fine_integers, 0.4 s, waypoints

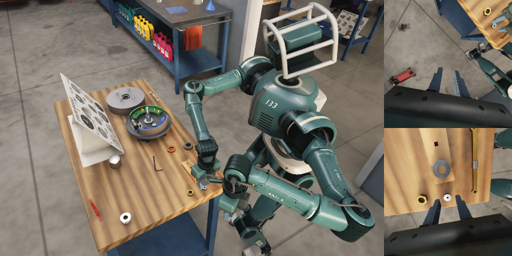R 383 117 37, -1 0 -100, -95 -32 1, 36. L 384 359 206, -1 -1 -100, -71 -71 1, 26. Base. Camera 614 754 947, -20 -72 -67, -97 26 1
38294,11695,3654,25490,-18311,-148,3607,38415,35940,20648,28934,-11959,-41,2632,0,0,0

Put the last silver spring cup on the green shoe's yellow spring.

38381,11754,1412,25584,-18213,-135,3607,38424,35941,20648,28945,-11924,97,2632,-12,62,5
